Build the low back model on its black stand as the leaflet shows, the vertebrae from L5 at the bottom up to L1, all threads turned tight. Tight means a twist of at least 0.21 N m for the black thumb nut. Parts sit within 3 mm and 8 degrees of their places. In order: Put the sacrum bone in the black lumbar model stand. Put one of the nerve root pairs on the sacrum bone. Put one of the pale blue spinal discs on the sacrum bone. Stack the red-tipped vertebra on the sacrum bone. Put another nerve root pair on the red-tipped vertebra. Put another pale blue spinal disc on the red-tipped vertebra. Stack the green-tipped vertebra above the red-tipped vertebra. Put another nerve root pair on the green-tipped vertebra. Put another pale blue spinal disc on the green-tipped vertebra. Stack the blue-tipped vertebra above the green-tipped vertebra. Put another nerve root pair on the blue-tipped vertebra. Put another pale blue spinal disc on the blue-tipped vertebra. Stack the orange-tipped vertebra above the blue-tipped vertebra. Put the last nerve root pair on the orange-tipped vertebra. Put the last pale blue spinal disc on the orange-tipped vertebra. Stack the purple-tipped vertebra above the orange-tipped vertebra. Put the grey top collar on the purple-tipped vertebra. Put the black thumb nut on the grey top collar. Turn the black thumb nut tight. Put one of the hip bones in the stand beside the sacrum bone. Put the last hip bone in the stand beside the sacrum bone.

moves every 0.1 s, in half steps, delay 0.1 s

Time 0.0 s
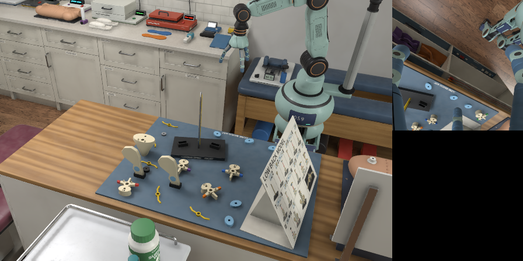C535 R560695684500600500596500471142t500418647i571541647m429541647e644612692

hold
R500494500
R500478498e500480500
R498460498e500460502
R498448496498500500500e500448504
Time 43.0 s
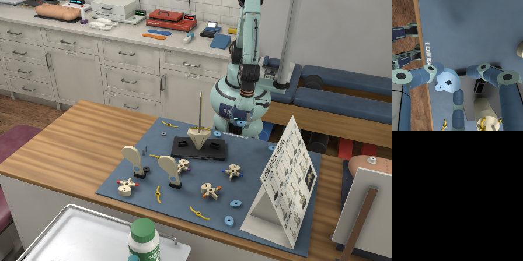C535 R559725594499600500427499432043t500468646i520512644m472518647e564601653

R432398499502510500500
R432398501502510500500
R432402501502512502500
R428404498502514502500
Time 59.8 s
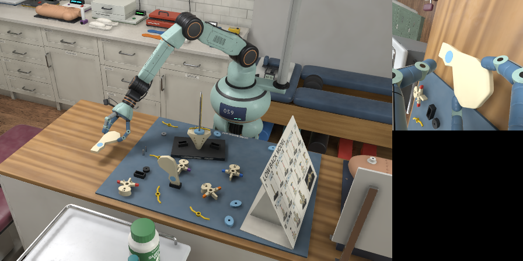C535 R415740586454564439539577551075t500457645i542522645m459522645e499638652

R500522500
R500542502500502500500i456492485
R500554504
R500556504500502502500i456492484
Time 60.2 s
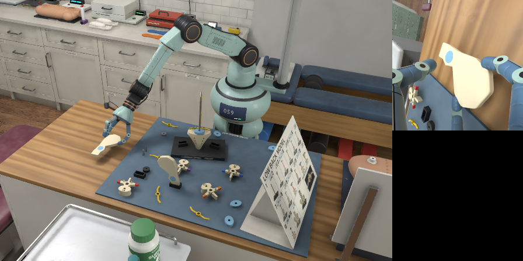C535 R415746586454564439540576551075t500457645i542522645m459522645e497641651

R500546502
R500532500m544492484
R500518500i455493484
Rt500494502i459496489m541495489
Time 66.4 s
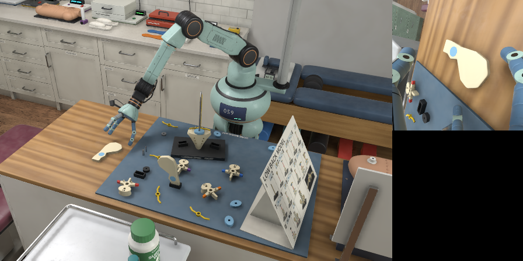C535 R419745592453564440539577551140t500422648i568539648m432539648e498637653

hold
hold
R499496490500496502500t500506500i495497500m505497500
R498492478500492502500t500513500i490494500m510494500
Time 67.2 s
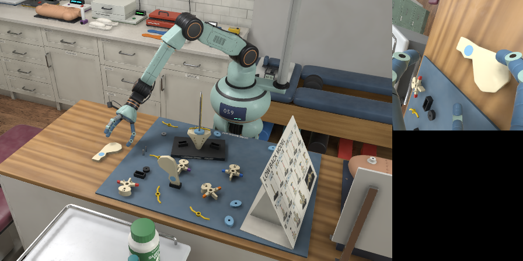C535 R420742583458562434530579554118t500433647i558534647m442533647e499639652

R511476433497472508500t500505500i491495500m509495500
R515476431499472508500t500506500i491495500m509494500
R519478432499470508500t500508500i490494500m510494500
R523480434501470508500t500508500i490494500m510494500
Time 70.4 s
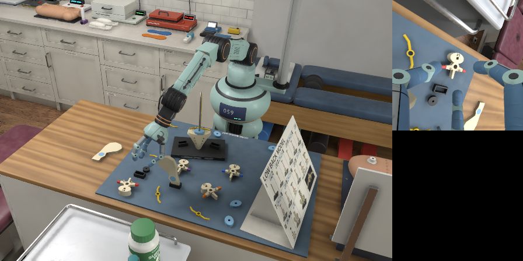C535 R458721521455582465414470541054t500465647i530517647m470517647e527649618

B499475500
B499475500
B499481500
B500490500
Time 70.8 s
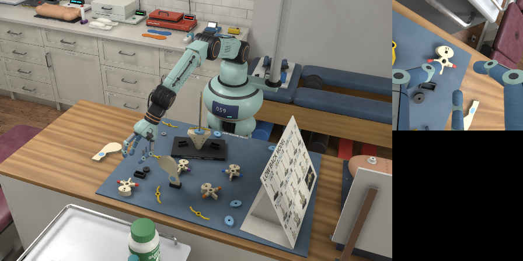C535 R447721526455582464414471541054t500465647i530517647m470518647e518649622

hold
R506500497500500500500
R502500498
hold
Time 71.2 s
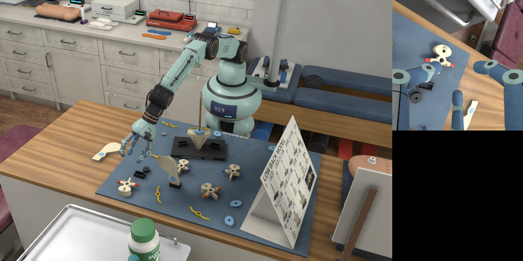C535 R447721526455582464414471541054t500465647i530517647m470517647e515649623

hold
hold
hold
R500520498
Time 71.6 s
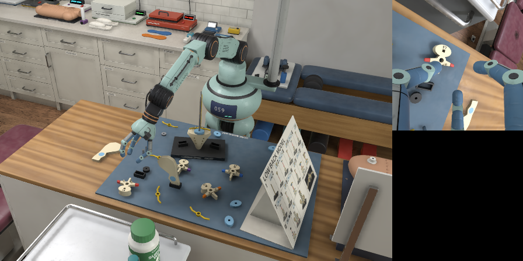C535 R446721526455582464414471542054t500465647i530517647m470517647e515649623

R498546498
R496574496
R496586496
R498578498498498500500
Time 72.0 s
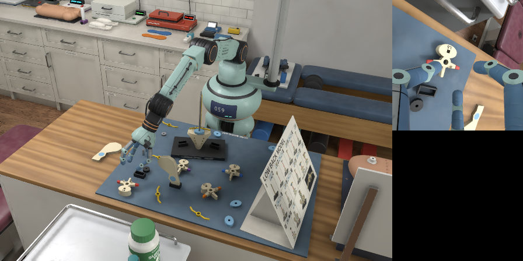C535 R446733526455582465414471541054t500465647i530517647m470518647e514654621

R502554500
R502528502
hold
hold
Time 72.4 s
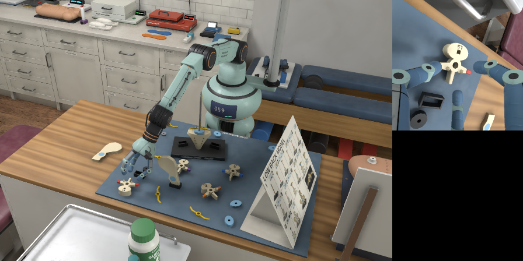C535 R446743526456582463413471541054t500465647i530517647m470518647e513660619

R500500500
R498502498
R493514493
R487526489
R483534486
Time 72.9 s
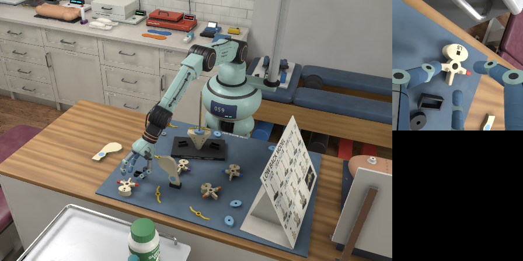C535 R445744525456582463413471541054t500465647i530517647m470518647e513662619

R483532486500500500500
R485528488
R487522491
R492514495500500500500
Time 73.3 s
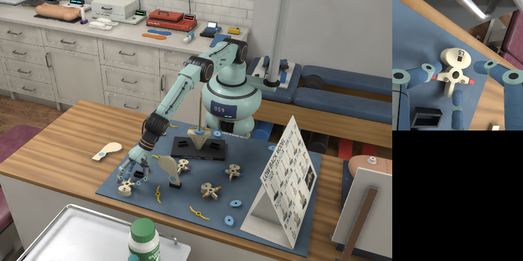C535 R442751522456582464413471541054t500465647i530517647m470518647e511675617

hold
hold
Rt500506500i495497500m505497500
Rt500512500i489494500m510494500
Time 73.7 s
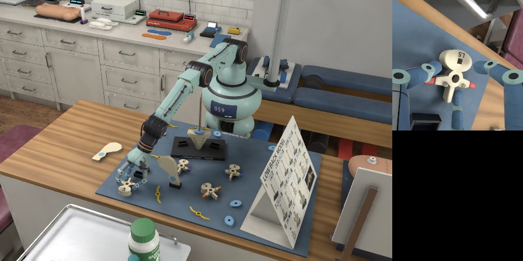C535 R441752521456582464413471541054t500465647i530517647m470517647e511679617

Rt500512500i489494500m510494500
Rt500512500i489494500m511494500
Rt500509500i492495500m506497500
Rt500503498i497498498m504497497
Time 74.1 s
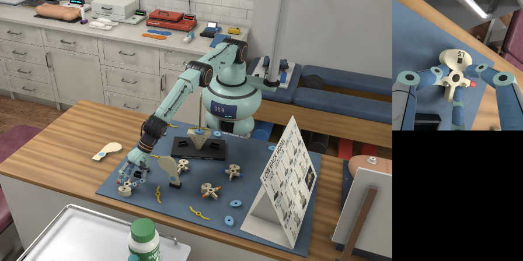C535 R441752521456582464413471541030t500478648i518510647m479514648e511679617

Rt500504496i496497496m507494495
Ri498499497
Rt500507498i496498498m508493497
hold
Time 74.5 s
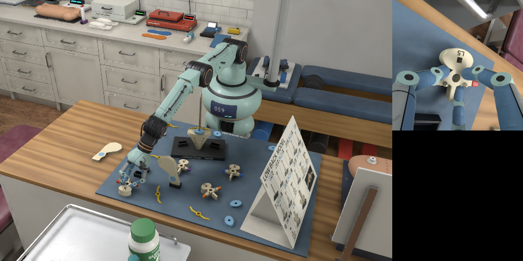C535 R441752521456582464413471541024t500478646i513508644m481513646e511679617

hold
hold
hold
R500478500
R502456500502498500500
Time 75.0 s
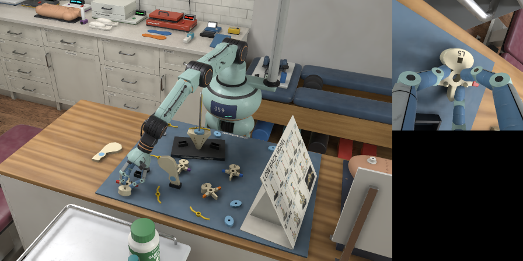C535 R441752521456582464413471541023t500479647i511507643m482514647e511679617

R508432501508488505500
R518416502517476512500
R534398506528454519500t500507497i498499499m508491495
R549394511540436524500t500508497i497499499m509490495
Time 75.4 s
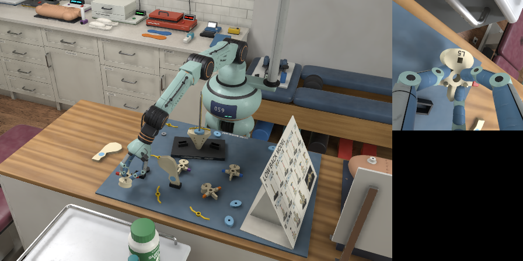C535 R443739522455582465411465531022t500479647i511507643m482514647e512669618

R556390520545430529500t500509496i496498498m510489494
R558394526545428529500
R561402531545426527500i496497498m511490495
R561420533547428527500
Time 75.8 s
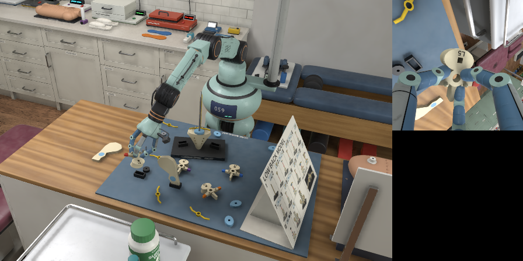C535 R454716525455583468420447473022t500479646i511507643m482514646e519646622

R563438533547428527500
R565456531548428525500
R563476529548428525500i499500500
R564490525548426525500
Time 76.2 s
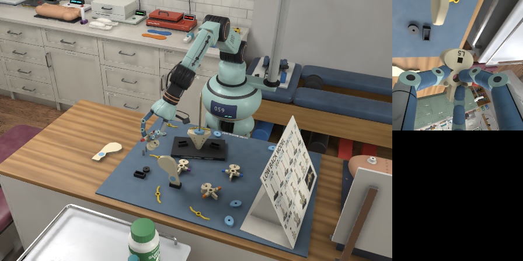C535 R467702533455585472460453422020t500479646i509505642m482514647e528630629

R564504521546428525500
R564512519546428525500
R563522517546430525500
R561528515546430523500
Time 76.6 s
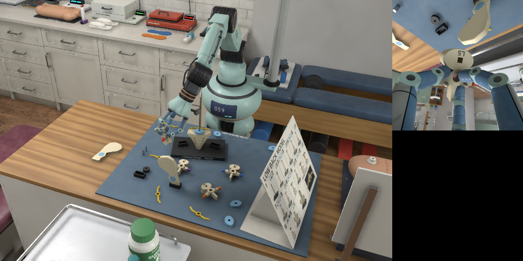C535 R481702538452584476517482403020t500479646i509505642m482514647e535623632

R561534515546428523500
R559534514542432521500
R537522508527460513500m510489494
hold
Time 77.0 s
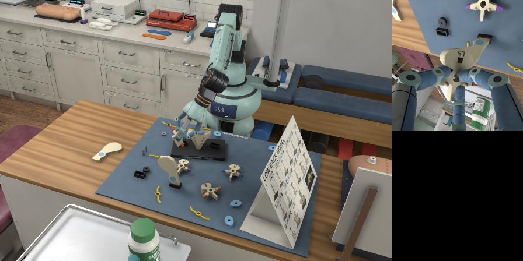C535 R494709541450584478564518425020t500479646i509505642m482514647e542621633

hold
hold
R525516509517470508500
R553532516536438518500
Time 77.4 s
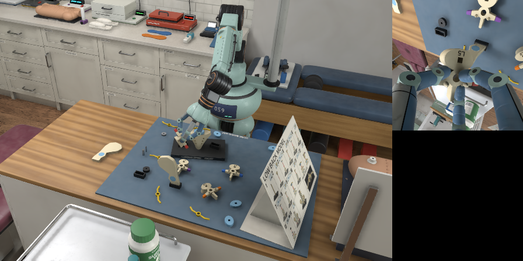C535 R496710541450584478568523430020t500479646i509505642m482514647e542621632

R565536517544428523500
R564534519544428525500i500501501m510488494
R562534523544426523500
R562534525544426523500
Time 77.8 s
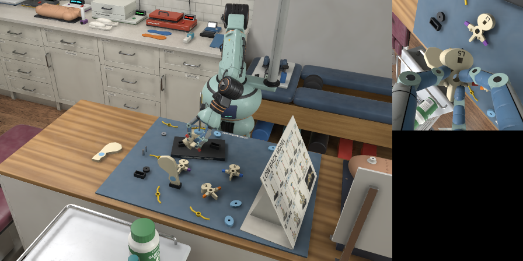C535 R508717545448582477585549480020t500479646i509505642m482514647e548620632

R560532525544428523500
R559530527544428523500
R559530529544428521500
R557530530542428521500i498499499m510491494
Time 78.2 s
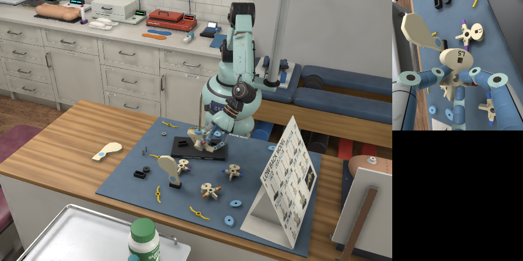C535 R521724550447581475568559544020t500479646i509505643m482514647e554618633

R557530532542428523500
R557528534542428523500
R554528536542428523500
R554528538540426522500
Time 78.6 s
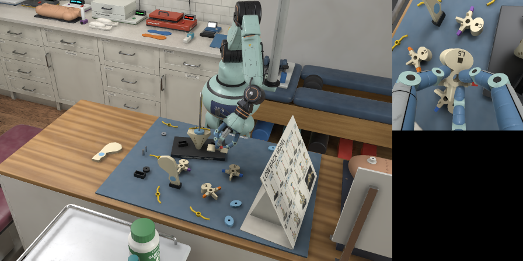C535 R534730557448580472522545587020t500480646i509505642m482514647e560617635

R554526542540426522500
R552526544540428524500
R549526546540426524500t500506498i502501501m507493497
R549526546540426524500
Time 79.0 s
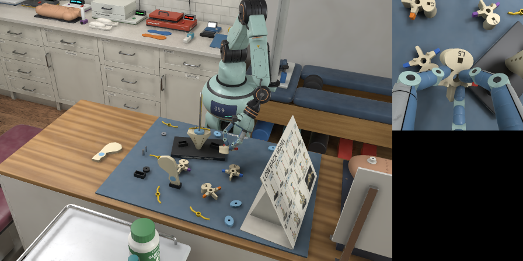C535 R546736566450580467464515592020t500480646i509505642m482514647e565616637

R547524547540426524500
R543522549538430522500i500500501m508492496
R532516540528444517500t500508497i499499499m509491495
R521512528521460512500i497498499m510490495
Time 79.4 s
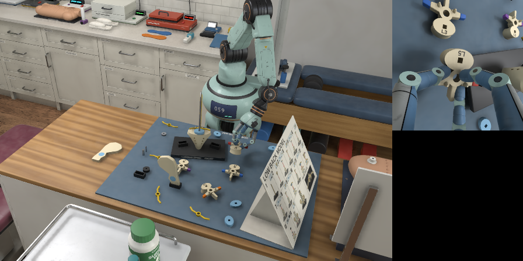C535 R556742576455582465421482559021t500480646i510506643m481515647e570615639

R512506515511478507500t500509496i496498498m511490494
hold
hold
hold
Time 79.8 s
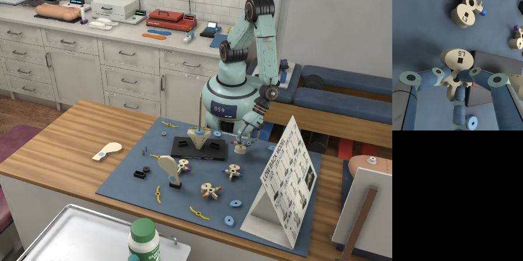C535 R559743580456582464413472540020t500480646i508505642m482514647e572614640

R502522502
R504542502500500500500
R504542500
R502530500
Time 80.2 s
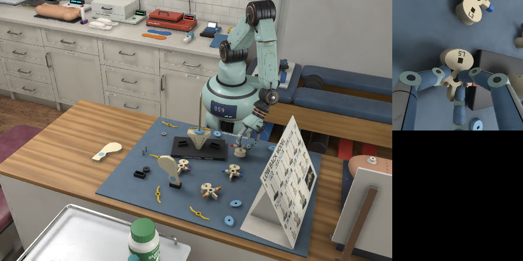C535 R560749580456582464413472540020t500480646i508505642m482514647e573617637

R500516502
Ri499499499
R500502500t500504498i503501501m506493496
Rt500495500i512507504m497498499
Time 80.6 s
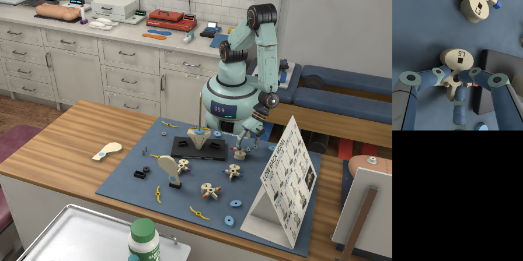C535 R560752581456582464413472540020t500480646i509505642m482514647e574620634

R500500500t500489500i518510504m491501500
Rt500489500i518510503m490502500
Rt500491500i510506501
Rt500496500m497502500
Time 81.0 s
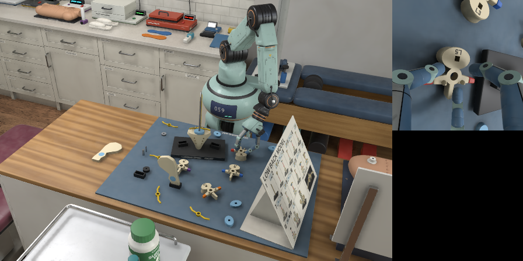C535 R560752581456582464413472540045t500469646i526515646m474515646e574620634

Rt500499500
Rt500501500
hold
Rt500501500
hold
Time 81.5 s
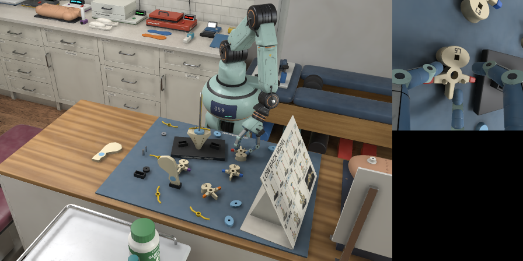C535 R560752581456582464413472540049t500467646i528516646m472516646e574620634

hold
R509480507
R515456514498502500500
R511434513492510499500
R497418508488522499500t500494500i506503500m494503500
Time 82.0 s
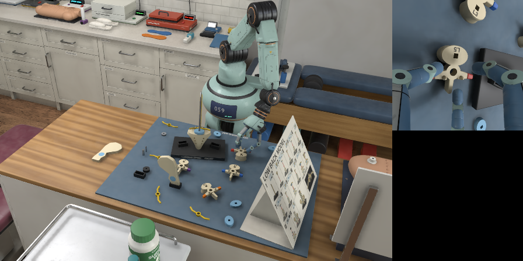C535 R561747582456582463413472541049t500467646i528516646m472516646e574617638

R478402500480536498500t500482500i516509500m484509500
R464390496476546495500t500471500i525514500m475514500
R457386505475550493500t500474500i523513500m477513500
R456386515475554491500
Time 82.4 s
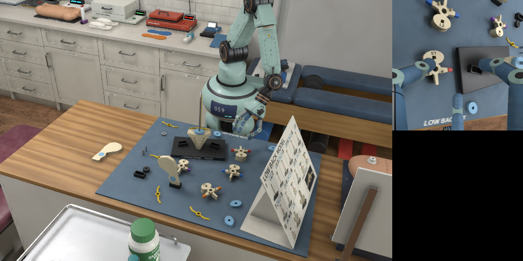C535 R557727582449578464425481564082t500450647i542524647m458524647e570606650

R457390528475558489500
R458396536473562485500
R457406540472568481500
R457416544472576477500
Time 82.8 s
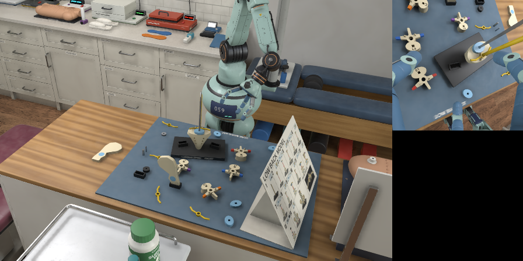C535 R548703588443577471458503591114t500435647i556532647m444532647e562597667

R461434540473580475500
R466452533473580475500
R467466523472580477500
R466476512474580479500
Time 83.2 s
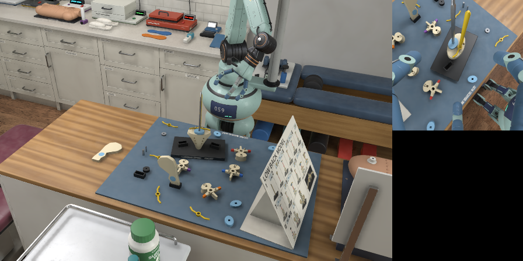C535 R540688597446583487516526595115t500434647i556532647m444532647e557593679

R467484507474580479500
R468488503474580481500
R468486503474582483500
R470486503476582483500
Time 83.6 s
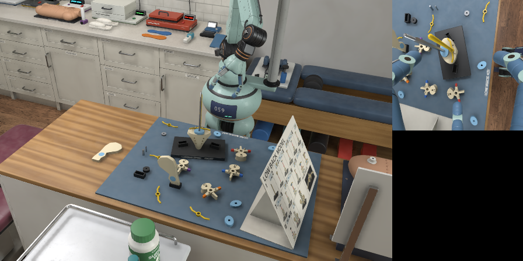C535 R533684599456590499570536561115t500434647i556532647m444532647e555593680

R472486501476580483500
R474484499477576485500
R484490500487548493500
R494496501496516498500
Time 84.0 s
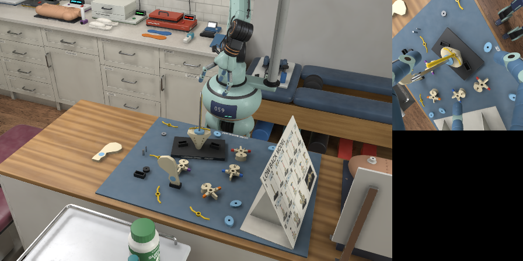C535 R527681600468595505595531504115t500434647i556532647m444532647e553594679

hold
hold
R488492499493534493500
R476484497483570486500
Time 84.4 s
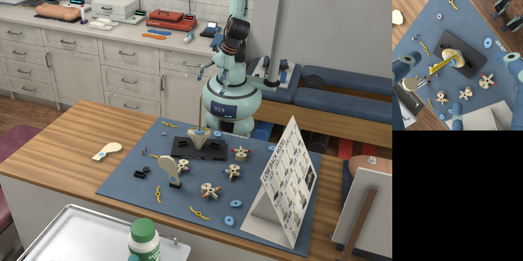C535 R527681600470595505595530496115t500434647i556532647m444532647e553594679

R470478495480582484500
R472476495482582484500
R472474495484582484500
R475474493486578484500
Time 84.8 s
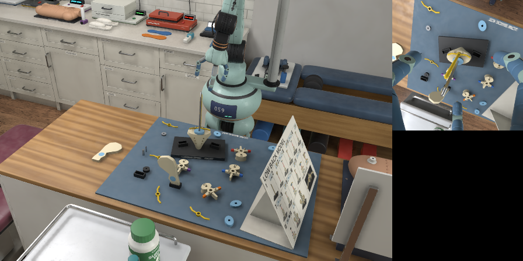C535 R521676599484599505579516441115t500434647i556532647m444532647e550594678

R477478493487564487500
R482484496491546489500
R492490499497524494500
hold
